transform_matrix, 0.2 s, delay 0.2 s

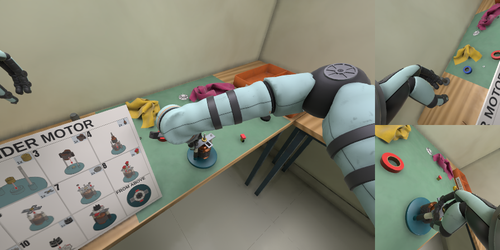R 506 -75 92, -9 -17 -98, 88 -48 0, 0, tips 14 33 89, 18 39 90, 5 38 53. L 484 308 327, 0 0 -100, -99 -12 0, 23, tips 13 -22 104, 20 -57 105, 5 -57 106. Base. Camera 176 -6 506, 72 -9 -69, -10 -99 2
right matrix: 0.468 0.879 -0.093 0.506 0.862 -0.477 -0.171 -0.075 -0.194 0.000 -0.981 0.092; gripper: 0.000; thumb: 0.014 0.033 0.089; index: 0.018 0.039 0.090; middle: 0.005 0.038 0.053
left matrix: 0.121 -0.993 -0.001 0.484 -0.993 -0.121 0.002 0.308 -0.002 0.001 -1.000 0.327; gripper: 0.023; thumb: 0.013 -0.022 0.104; index: 0.020 -0.057 0.105; middle: 0.005 -0.057 0.106
base: 0.000 0.000 0.000

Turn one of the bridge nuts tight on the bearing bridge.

right matrix: 0.556 0.824 -0.111 0.506 0.808 -0.567 -0.161 -0.076 -0.196 0.000 -0.981 0.093; thumb: 0.016 0.041 0.086; index: 0.018 0.033 0.086
left matrix: 0.121 -0.993 -0.001 0.484 -0.993 -0.121 0.001 0.308 -0.001 0.001 -1.000 0.327
